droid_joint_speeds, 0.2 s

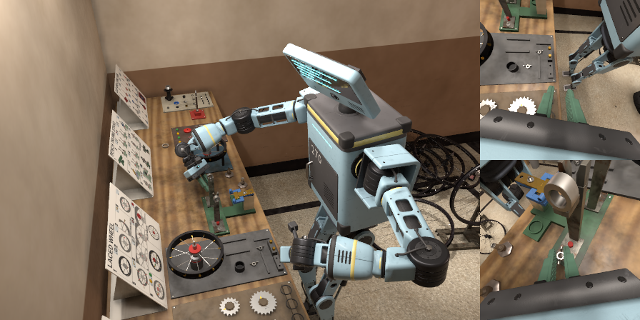R joints 80 30 -89 41 -58 96 -122, 495 -257 63, -45 52 -73, 77 64 -2, 15. L joints 99 83 -102 118 -57 70 -80, 307 307 177, -15 -59 -79, -96 27 -1, 23. Torso joints 516. Base. Camera 678 1087 1166, -19 -79 -58, -97 25 -1

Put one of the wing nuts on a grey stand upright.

[-0.08, -0.03, 0.00, 0.04, -0.02, -0.10, 0.02, 1.00, 0.00, 0.00, 0.00, 0.00, 0.00, 0.00, 0.00, 0.79, 0.000, 0.000, 0.000, 0.00]
